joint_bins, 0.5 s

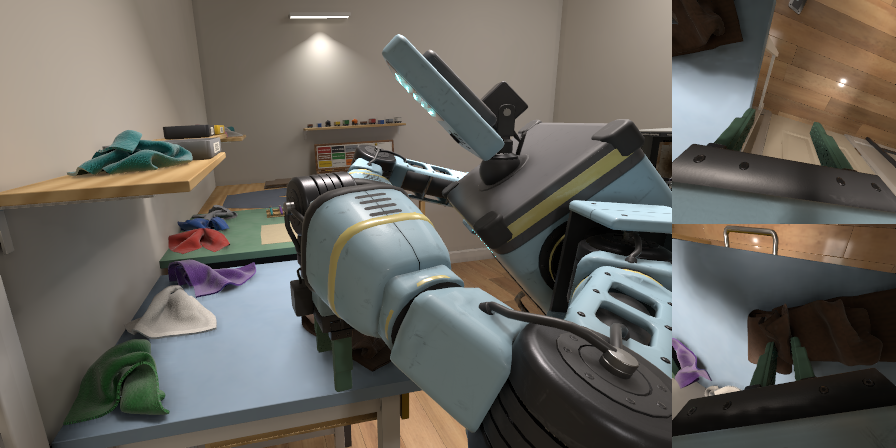R joints 147 -9 -102 91 -86 97 -124, 466 58 797, 28 -34 -90, -58 69 -44, 21. L joints 134 61 -75 118 102 -106 82, 457 291 863, 0 0 -100, -38 93 0, 77. Torso joints 218. Base. Camera 394 734 1162, 11 -96 -25, -99 -10 -5

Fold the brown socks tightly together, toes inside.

114 127 148 126 114 150 130 55 128 128 128 128 128 128 128 180 128 128 128 128
